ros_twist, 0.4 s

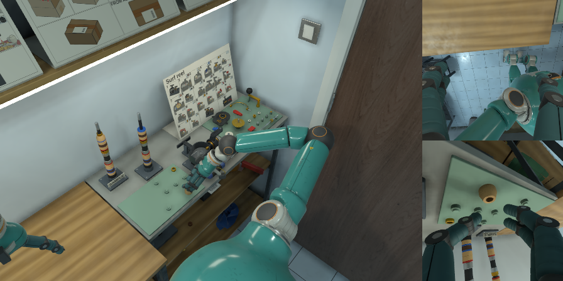R 479 -219 64, 33 53 -78, -69 70 18, 32, tips 0 -25 145, 12 24 147, -12 24 146. L 293 328 396, 0 0 -100, 0 -100 0, 126, tips 0 75 145, 12 -74 147, -12 -74 147. Base. Camera -176 228 1058, 55 -46 -70, -64 -77 1

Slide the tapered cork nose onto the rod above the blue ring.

right_twist: {linear: {x: -0.001, y: 0.002, z: -0.038}, angular: {x: -0.01, y: -0.02, z: 0.00}}
right_gripper: {position: 0.032}
right_thumb: {thumb_x: 0.000, thumb_y: 0.000, thumb_z: 0.000}
right_index: {index_x: 0.000, index_y: 0.000, index_z: 0.000}
right_middle: {middle_x: 0.000, middle_y: 0.000, middle_z: 0.000}
left_twist: {linear: {x: 0.000, y: 0.000, z: 0.000}, angular: {x: 0.00, y: 0.00, z: 0.00}}
left_gripper: {position: 0.126}
left_thumb: {thumb_x: 0.000, thumb_y: 0.000, thumb_z: 0.000}
left_index: {index_x: 0.000, index_y: 0.000, index_z: 0.000}
left_middle: {middle_x: 0.000, middle_y: 0.000, middle_z: 0.000}
cmd_vel: {linear: {x: 0.000, y: 0.000}, angular: {z: 0.000}}
